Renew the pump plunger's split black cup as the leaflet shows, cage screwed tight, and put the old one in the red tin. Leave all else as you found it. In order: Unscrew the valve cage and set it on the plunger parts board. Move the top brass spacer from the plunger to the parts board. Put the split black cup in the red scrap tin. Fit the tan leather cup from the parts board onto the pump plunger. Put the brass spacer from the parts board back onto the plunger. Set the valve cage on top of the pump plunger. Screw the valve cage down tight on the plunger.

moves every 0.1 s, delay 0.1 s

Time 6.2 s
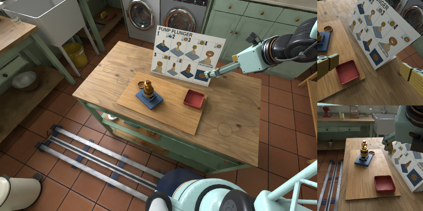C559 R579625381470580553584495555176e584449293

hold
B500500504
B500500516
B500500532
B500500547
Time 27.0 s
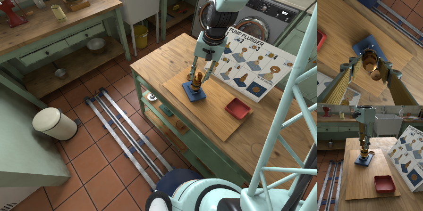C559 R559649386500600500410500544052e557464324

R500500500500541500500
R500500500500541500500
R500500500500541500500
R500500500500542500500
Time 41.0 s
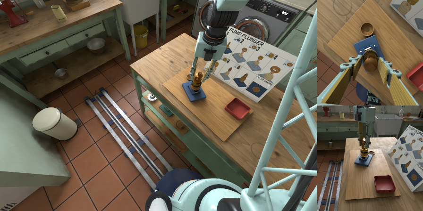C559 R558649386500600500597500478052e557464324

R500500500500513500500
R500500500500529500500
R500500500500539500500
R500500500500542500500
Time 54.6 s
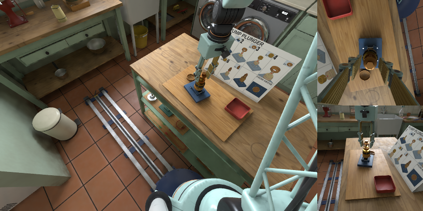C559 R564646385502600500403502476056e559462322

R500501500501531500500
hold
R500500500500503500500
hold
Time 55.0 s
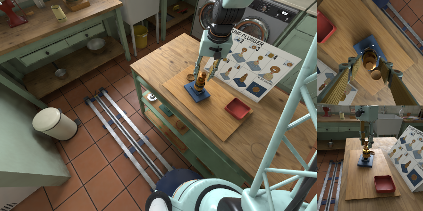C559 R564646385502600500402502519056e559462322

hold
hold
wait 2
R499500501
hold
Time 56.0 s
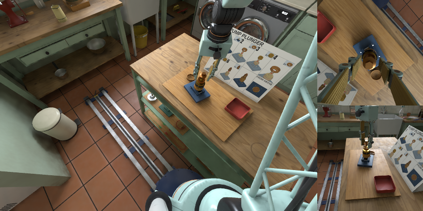C559 R563646385502600500402502519056e559462322

R501506499500520501500
R501505499500518501500
R501503499501511501500
hold
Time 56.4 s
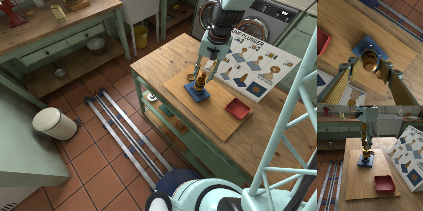C559 R564648385501600500410501543056e560463323

R500499500500501500500
R500499501500500500472
R500500501
hold
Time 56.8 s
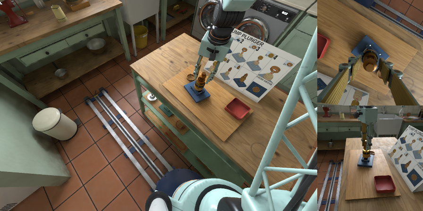C559 R564648385500600500411500546056e560463323

hold
hold
hold
R500500500500497500500
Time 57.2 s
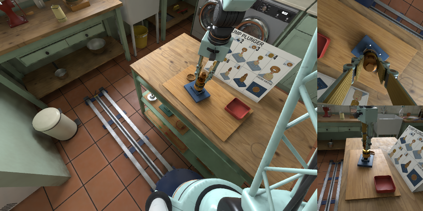C559 R564648385500600500411500546040e560463323

R500500500500483500500
R500500500500467500500
R500500500500459500500
R500500500500458500500
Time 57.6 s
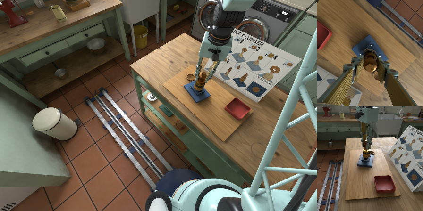C559 R564648385500600500403500523040e560463323

R500499500500459500500
R500499500499459500500
R500499500500458500500
R500499500500458500500
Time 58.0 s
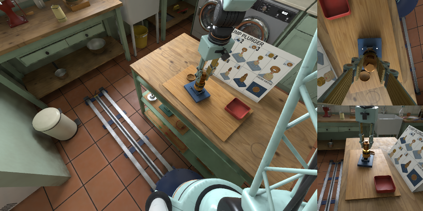C559 R564648385500600500407500463040e560463323

R500499499500458500500
R500499500500458500500
R500499500500458500500
R500498500500459500500
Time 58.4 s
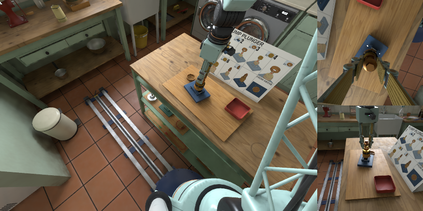C559 R564648385500600500447500415040e560463323

R500498500500459500500
R500499500500458500500
R500499500500458500500
R500499500500459500500
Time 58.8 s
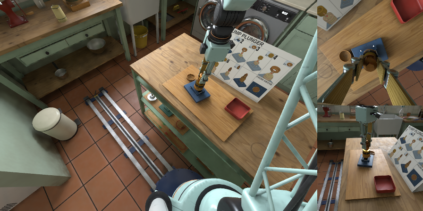C559 R564648385500600500498500400040e560463323

R500498500500458500500
R500499500500458500500
R500499500500458500500
R500499500500459500500
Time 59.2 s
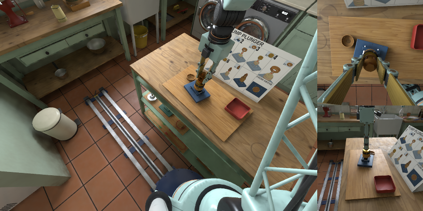C559 R564648385500600500557500418040e560463323

R500498500500458500500
R500497500500466500500
R500495500500482500500
R500494500
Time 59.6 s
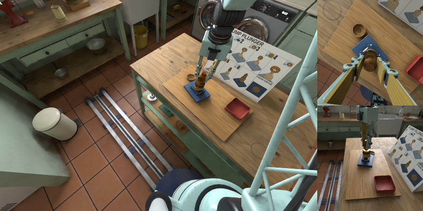C559 R564648385500600500595500469040e560463322

hold
R500497500
hold
hold
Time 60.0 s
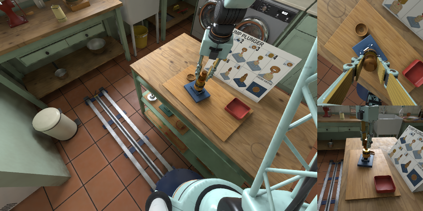C559 R564646385500600500596500473040e560462321

R500495500
R502490500500501500500
R510486505500503500500
R520489511500506500500
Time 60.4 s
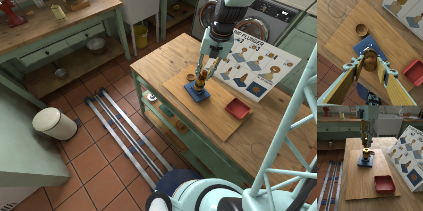C559 R564644385500600500596500473040e560461320

R532502517499510500500
R539517522500512500500
R538533521501513499500
R533541517501513499500
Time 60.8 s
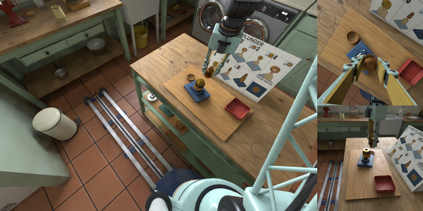C559 R576645392499600499592500461040e568464324

R524547513502513498500
R518550510502512498500
R509546505502511498500
R504538502502509498500
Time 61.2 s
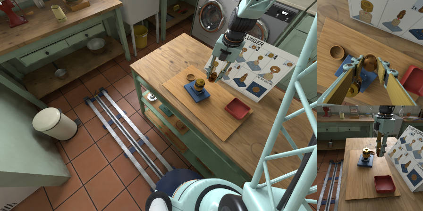C559 R587664398499600499583500444040e576478339

R501527500
R500517499501502499500
R499507499
R499501500500500500500
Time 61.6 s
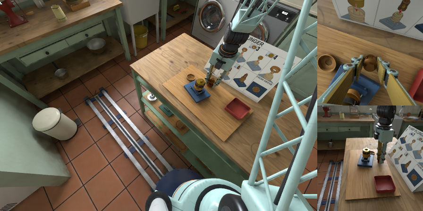C559 R588677398500600500578500437040e578487347

hold
hold
R500500500500500500521
hold
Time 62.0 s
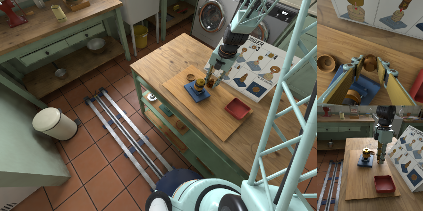C559 R588677398500600500578500437040e578487347

hold
hold
hold
hold
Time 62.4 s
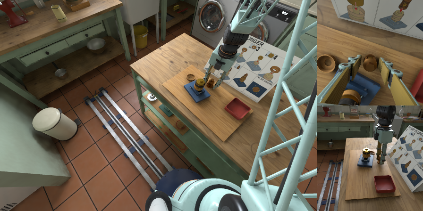C559 R588677398500600500578500437062e578487347

hold
hold
R500491500
R500481500
R500472499
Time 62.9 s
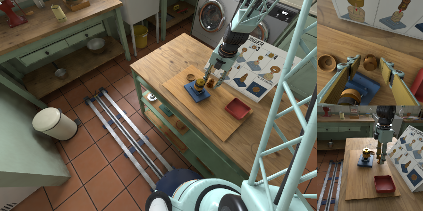C559 R588675398500600500578500437061e578486346

R499471500501500499500
R496467498504501496500
R492464495508501492500
R489466493509502491500
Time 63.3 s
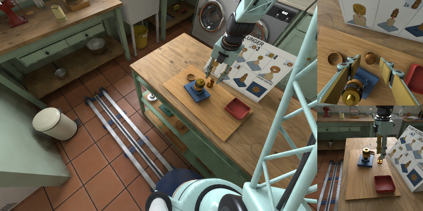C559 R587662397504600504577500436061e575477337

R487476494508502493500
R487485494505501494500
R487488493504501495500
R487488493505501495500
